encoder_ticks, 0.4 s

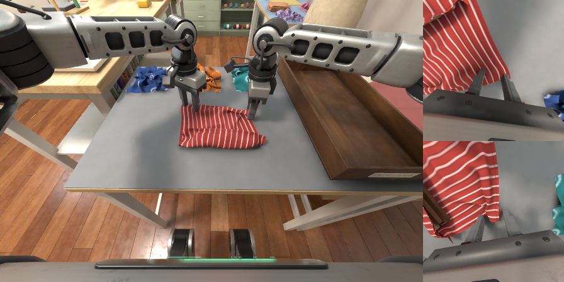R joints 90 31 -93 88 -90 87 -25, 491 -127 18, 0 0 -100, 99 -14 0, 41. L joints 95 17 -102 72 -82 82 -162, 524 73 16, 0 0 -100, 58 82 0, 38. Torso joints 287. Base. Head 0 53. Camera 114 0 352, 61 0 -80, 0 -100 0
3072,2397,995,3044,1022,3042,1762,41,3132,2242,888,2865,1119,2979,210,38,287,0,0,2048,2049,2648

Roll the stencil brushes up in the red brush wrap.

3071,2400,997,3042,1027,3044,1757,12,3132,2242,888,2865,1119,2979,210,38,287,0,0,2048,2048,2648
